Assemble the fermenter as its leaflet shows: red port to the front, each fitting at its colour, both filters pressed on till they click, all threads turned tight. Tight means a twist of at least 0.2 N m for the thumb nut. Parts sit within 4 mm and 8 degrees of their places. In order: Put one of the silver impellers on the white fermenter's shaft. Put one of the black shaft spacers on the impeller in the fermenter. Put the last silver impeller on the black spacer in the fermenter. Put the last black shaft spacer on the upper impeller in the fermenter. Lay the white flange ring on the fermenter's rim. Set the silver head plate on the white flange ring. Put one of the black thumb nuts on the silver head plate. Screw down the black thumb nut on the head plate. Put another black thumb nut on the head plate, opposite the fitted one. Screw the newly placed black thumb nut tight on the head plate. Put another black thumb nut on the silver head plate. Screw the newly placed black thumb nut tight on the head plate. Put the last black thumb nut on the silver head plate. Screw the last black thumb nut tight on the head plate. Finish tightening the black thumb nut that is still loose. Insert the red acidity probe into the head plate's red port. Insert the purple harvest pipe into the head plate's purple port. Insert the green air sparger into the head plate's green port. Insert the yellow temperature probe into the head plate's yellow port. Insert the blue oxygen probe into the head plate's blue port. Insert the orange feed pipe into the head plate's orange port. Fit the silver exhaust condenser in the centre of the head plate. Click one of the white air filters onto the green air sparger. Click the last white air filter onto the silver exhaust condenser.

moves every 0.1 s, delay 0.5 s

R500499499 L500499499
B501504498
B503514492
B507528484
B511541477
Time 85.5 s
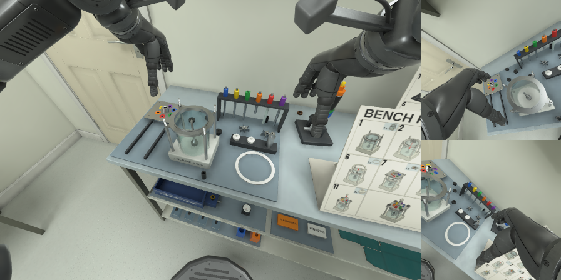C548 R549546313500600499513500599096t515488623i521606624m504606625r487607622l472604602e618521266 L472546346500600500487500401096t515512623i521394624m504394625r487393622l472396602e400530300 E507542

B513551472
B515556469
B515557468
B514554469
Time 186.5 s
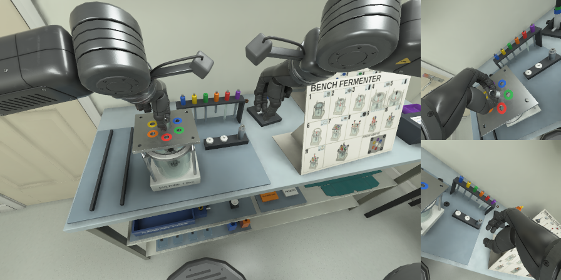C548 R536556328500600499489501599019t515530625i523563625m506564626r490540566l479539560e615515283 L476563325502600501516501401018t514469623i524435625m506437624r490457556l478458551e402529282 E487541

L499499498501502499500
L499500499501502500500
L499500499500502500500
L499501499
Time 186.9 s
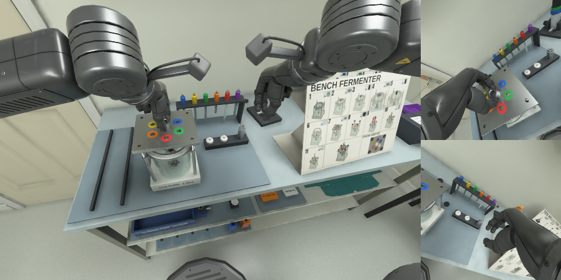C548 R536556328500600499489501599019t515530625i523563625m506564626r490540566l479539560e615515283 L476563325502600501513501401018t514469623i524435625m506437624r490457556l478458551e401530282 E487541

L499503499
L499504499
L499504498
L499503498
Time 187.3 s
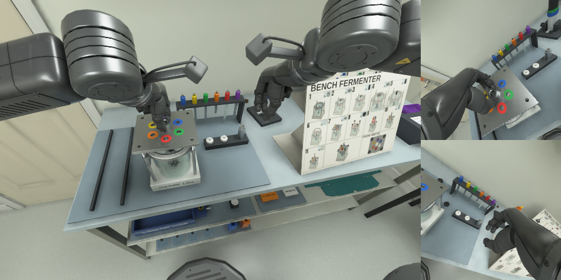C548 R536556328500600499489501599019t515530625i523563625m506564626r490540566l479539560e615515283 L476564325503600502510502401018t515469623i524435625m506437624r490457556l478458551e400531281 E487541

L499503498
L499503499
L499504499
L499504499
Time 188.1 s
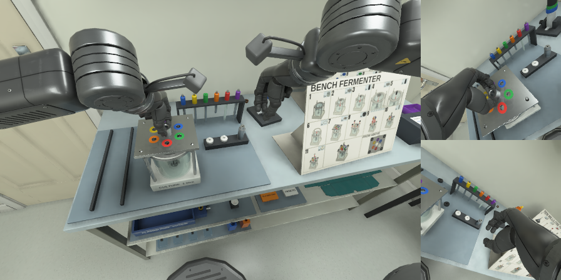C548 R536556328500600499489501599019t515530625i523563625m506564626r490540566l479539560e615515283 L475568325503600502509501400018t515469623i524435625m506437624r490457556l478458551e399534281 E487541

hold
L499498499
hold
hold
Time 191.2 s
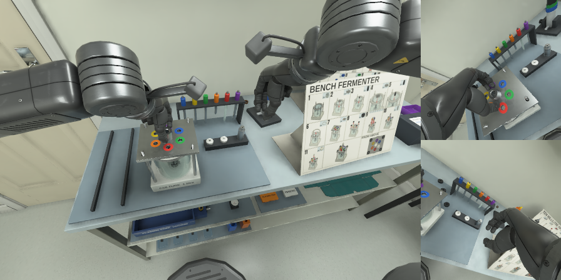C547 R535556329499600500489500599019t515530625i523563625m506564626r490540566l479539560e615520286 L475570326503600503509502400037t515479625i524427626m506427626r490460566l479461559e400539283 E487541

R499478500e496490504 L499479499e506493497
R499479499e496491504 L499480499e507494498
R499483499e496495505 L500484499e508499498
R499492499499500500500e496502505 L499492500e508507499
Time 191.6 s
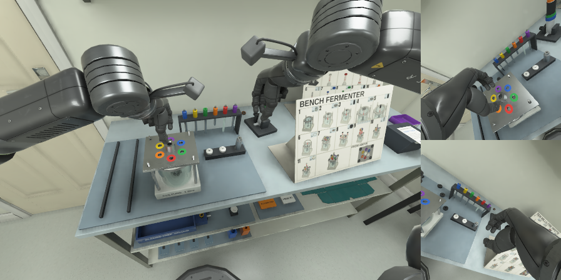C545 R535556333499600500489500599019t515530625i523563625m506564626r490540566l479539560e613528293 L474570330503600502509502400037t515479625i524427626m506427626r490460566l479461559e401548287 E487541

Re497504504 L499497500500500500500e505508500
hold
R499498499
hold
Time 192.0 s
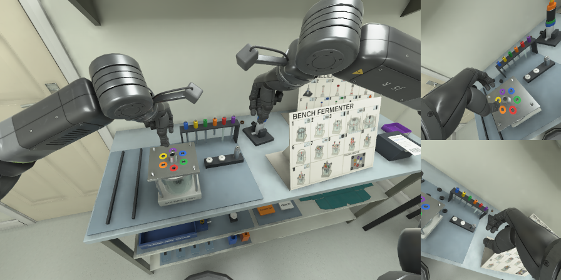C543 R534557337500600500488500599019t515530625i523563625m506564626r490540566l479539560e611534298 L473572334503600503509502400037t515479625i524427626m506427626r490460566l479461559e403555289 E487541

hold
Rt500496500i500505500m500504500 L485496493t500502500i500498500m500498500e485490491
R497500500t500490500i500510500m500510500 L469495487500499500500e467480479
R488504504i500510500 L455497482500496500500e458481470
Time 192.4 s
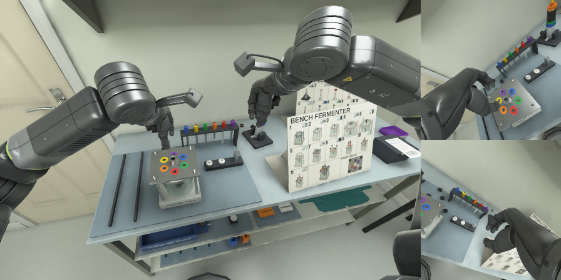C543 R534560338499600499488501599019t515530625i523563625m506564626r490540566l479539560e610538301 L473574335503600502509502400037t515479625i524427626m506427626r490460566l479461559e405560290 E487541

R478510510 L449502479499494500500e458491465
R472517514500496501500 L446505479499493501500
R470522516499491503500 L446506479499493501500
R470525517499486505500 L447507479499494501500
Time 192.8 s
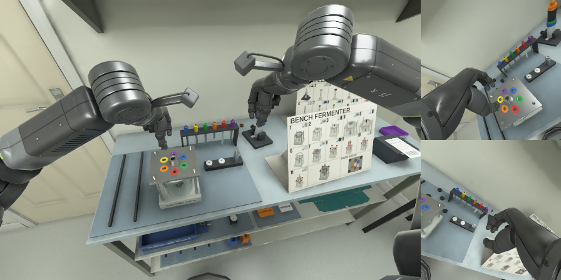C543 R533560338499600499488501599023t515528625i523566625m506566626r490540566l479539560e610538300 L470573334503600502509502400038t515480625i524426626m506426626r490460566l479461559e402559289 E487541

R470527517498483505500 L448507479499494501500
R468530518498483505500 L449508479499494501500
R465533519498483506500 L451509480499494501500
R464535520499484506500 L458511483499496501500
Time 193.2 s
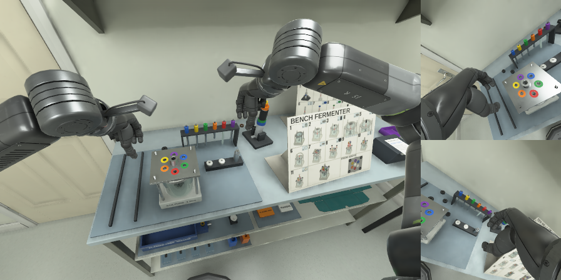C543 R524566344498600498483501598039t515520624i523574625m506574626r490540566l479539560e605540306 L447575325502600502518501402040t515481625i524426626m506425626r490460566l479461559e383555271 E487541

R465536520499484506500 L469510487499498501500
R468538518498484506500 L484507492
R471540517498483506500 L495502497
R473542515499486505500
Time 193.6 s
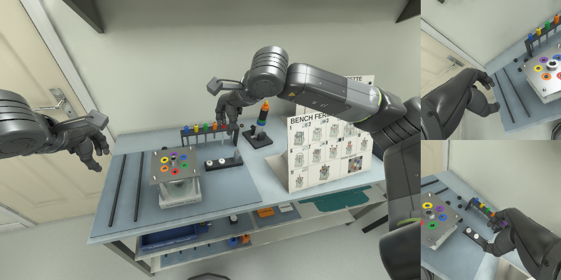C543 R513576351493600494463503593039t515520624i523574625m506574626r490540566l479539560e601545310 L429578319501600501525501403040t515481625i524426626m506425626r490460566l479461559e373557257 E487541

R475543513500490504500
R477546510500495502500
R479549509500498501500
R482550506
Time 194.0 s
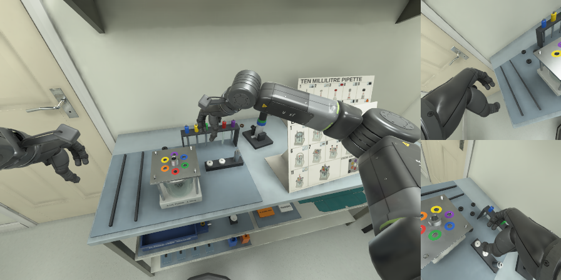C543 R499591359487599489444502583039t515520624i523574625m506574626r490540566l479539560e593554314 L418582315500600500528500404040t515481625i524426626m506425626r490460566l479461559e368557242 E487541

R485550504
R490543502
R495534500
R498519499
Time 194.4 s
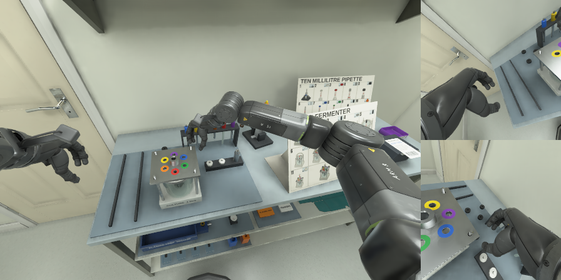C543 R489609364485598486434501575039t515520624i523574625m506574626r490540566l479539560e584564317 L418582315500600500528500404040t515481625i524426626m506425626r490460566l479461559e367557242 E487541

R500507499
hold
hold
hold
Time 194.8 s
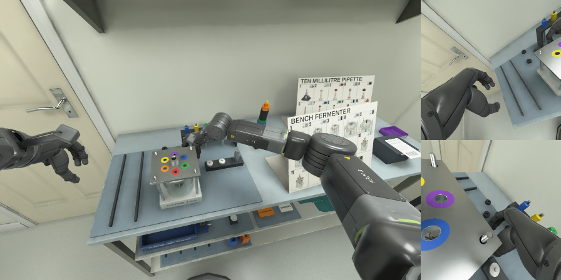C543 R483628366485598486434500575039t515520624i523574625m506574626r490540566l479539560e577573317 L418582315500600500528500404040t515481625i524426626m506425626r490460566l479461559e367557242 E487541

hold
hold
L502499500
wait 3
R503490500500504500500
R505481500500509500500
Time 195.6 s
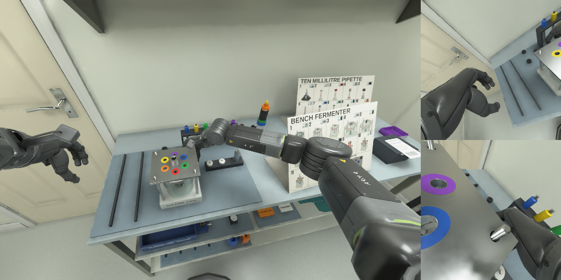C543 R482632366485598486434500575039t515520624i523574625m506574626r490540566l479539560e576576317 L418582315500600500528500404040t515481625i524426626m506425626r490460566l479461559e367557242 E487541

R509475500501514501500
R515477499501517500500
R521485498500518500500
R524496497500518500500
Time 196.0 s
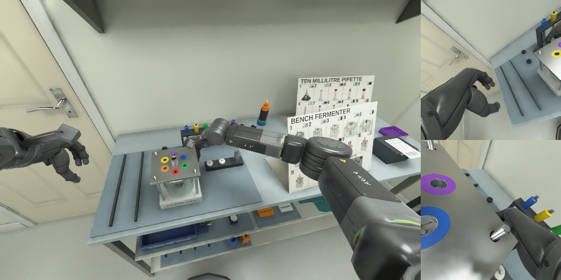C543 R482632366485598486434500575039t515520624i523574625m506574626r490540566l479539560e576576317 L418582315500600500528500404040t515481625i524426626m506425626r490460566l479461559e367557242 E487541

R521509497500517500500
R515518498500517500500
R508521499499515500500 L501499499
R503519499500511500500
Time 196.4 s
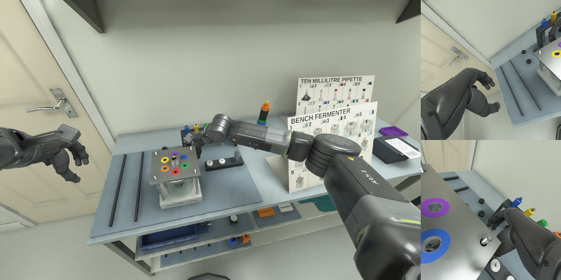C543 R486624366482598490447499585039t515520624i523574625m506574626r490540566l479539560e580573316 L418582315500600500528500404040t515481625i524426626m506425626r490460566l479461559e368557242 E487541

R501511499500506500500
hold
R501500499
hold
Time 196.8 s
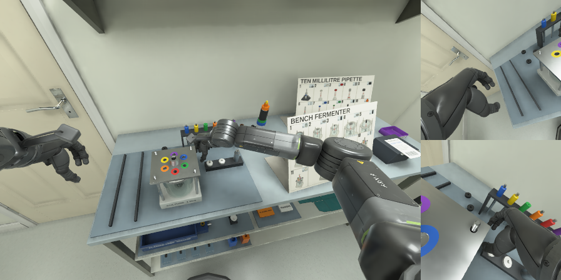C543 R493626365480598494470499595039t515520624i523574625m506574626r490540566l479539560e584575314 L418582315500600500528500404040t515481625i524426626m506425626r490460566l479461559e367557242 E487541

hold
R500493499500496500500
R497488499500491500500
R493486500500486500500
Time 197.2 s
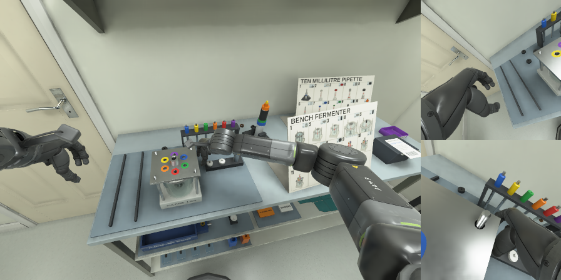C543 R494632365479598496480500598039t515520624i523574625m506574626r490540566l479539560e583578313 L418582315500600500528500404040t515481625i524426626m506425626r490460566l479461559e367557242 E487541

R489489500500484500500
R485493500500482500500
R483498500500482500500
R483504500500482501500
R486507500500483501500
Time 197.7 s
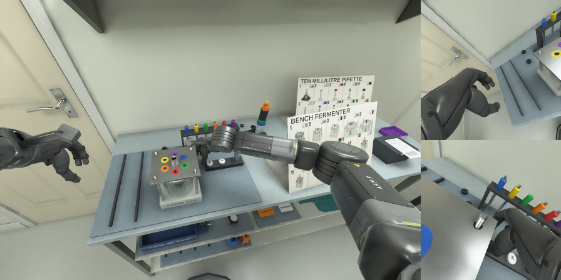C543 R493629365480598494472500596039t515520624i523574625m506574626r490540566l479539560e583577314 L418582315500600500528500404040t515481625i524426626m506425626r490460566l479461559e367557242 E487541

R491509500500485500500
R496510499501489500500
R499507499501494500500
hold
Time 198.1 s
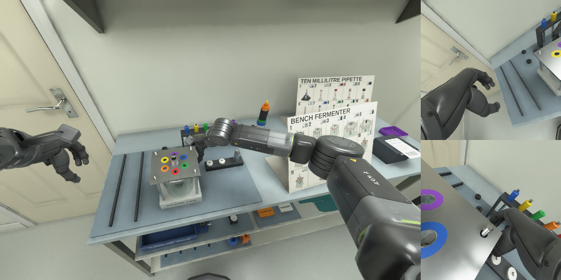C543 R486628365483598489447500585039t515520624i523574625m506574626r490540566l479539560e579574316 L418582315500600500528500404040t515481625i524426626m506425626r490460566l479461559e367557242 E487541

hold
hold
R502490499500504501500
R505482499500509501500
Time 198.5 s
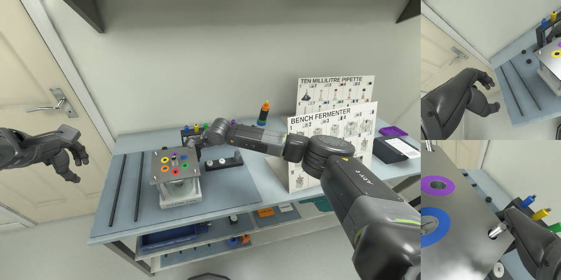C543 R483632365484598487434500576039t515520624i523574625m506574626r490540566l479539560e577575317 L418582315500600500528500404040t515481625i524426626m506425626r490460566l479461559e368557242 E487541

R509476500500514500500
R514477499500517500500
R520485498500518500500
R524496498500518500500
R520510498500518500500
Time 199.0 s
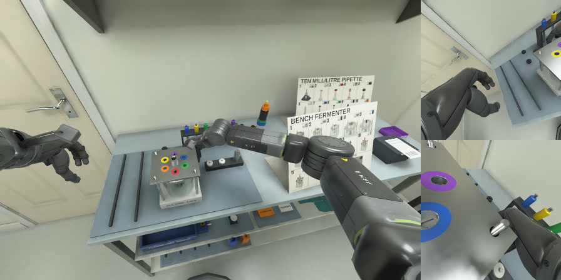C543 R484630365484598487436499577039t515520624i523574625m506574626r490540566l479539560e578574317 L418582315500600500528500404040t515481625i524426626m506425626r490460566l479461559e368557242 E487541

R514518498500517500500
R507521498500514500500
R503519498500511500500
R501511498500506500500
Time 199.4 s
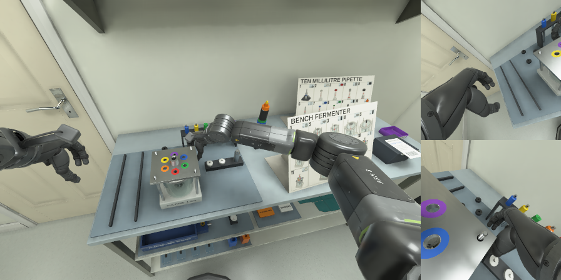C543 R489623365481598491456499590039t515520624i523574625m506574626r490540566l479539560e584572315 L418582315500600500528500404040t515481625i524426626m506425626r490460566l479461559e367557242 E487541

R501504499
hold
R501499499500500500500
hold
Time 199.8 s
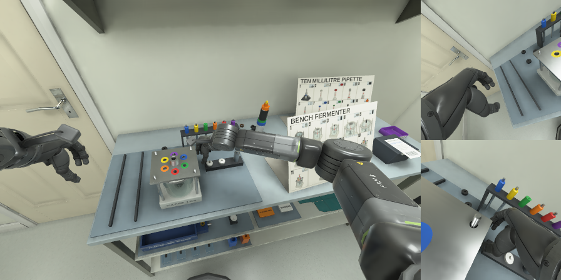C543 R494629365480598495474499597039t515520624i523574625m506574626r490540566l479539560e584576314 L418582315500600500528500404040t515481625i524426626m506425626r490460566l479461559e367557242 E487541

R500495499500498500500
R499490500500493500500
R496487500500489500500
R492487501500485500500
R487491501500483500500
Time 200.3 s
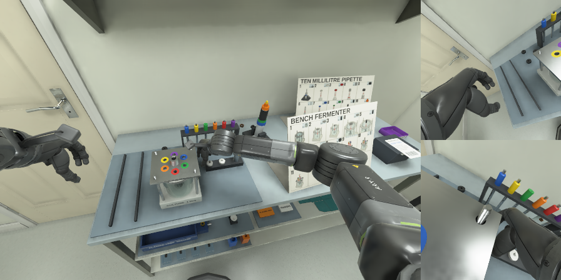C543 R494632365479598496480500598039t515520624i523574625m506574626r490540566l479539560e583578313 L418582315500600500528500404040t515481625i524426626m506425626r490460566l479461559e367557242 E487541

R483495501500482500500
R482501500500482500500
R484505500500482501500
R488508500500484501500
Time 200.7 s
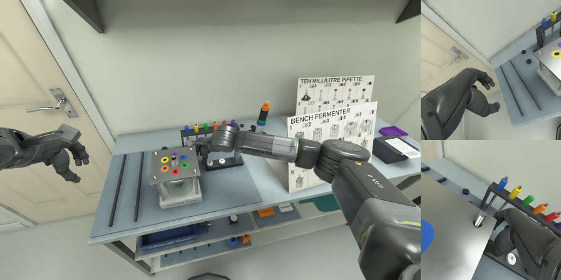C543 R493629365480598494470500595039t515520624i523574625m506574626r490540566l479539560e584576314 L418582315500600500528500404040t515481625i524426626m506425626r490460566l479461559e367557242 E487541

R493510499500487500500
R496508499500491500500
R499504499
hold
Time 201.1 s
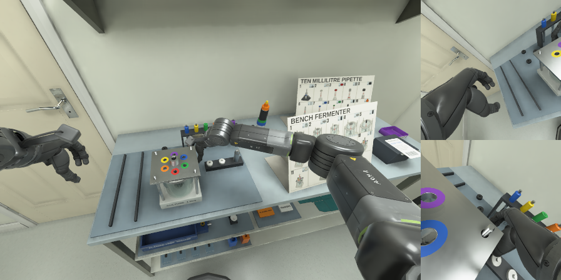C543 R486628366483598489447500585039t515520624i523574625m506574626r490540566l479539560e580573316 L418582315500600500528500404040t515481625i524426626m506425626r490460566l479461559e367557242 E487541

hold
R503491499500504500500
R505483499500509500500
R509476500500514500500
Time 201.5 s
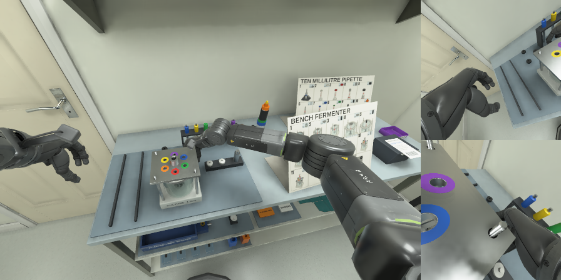C543 R483632366484598486434500575039t515520624i523574625m506574626r490540566l479539560e576574317 L418582315500600500528500404040t515481625i524426626m506425626r490460566l479461559e367557242 E487541

R514477499500517500500
R520484498501518500500
R524496497500518500500
R520510497500518500500
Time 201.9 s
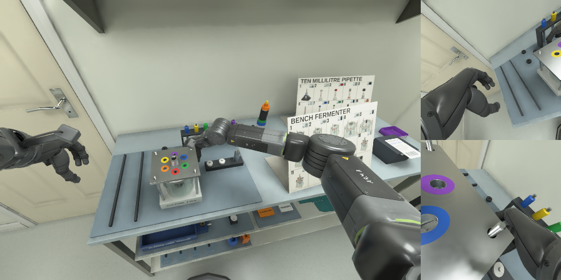C543 R484630365484598487436500577039t515520624i523574625m506574626r490540566l479539560e577574317 L418582315500600500528500404040t515481625i524426626m506425626r490460566l479461559e367557242 E487541

R514518498500517500500
R507521498500514500500
R503518498500511500500
R501512498500507500500
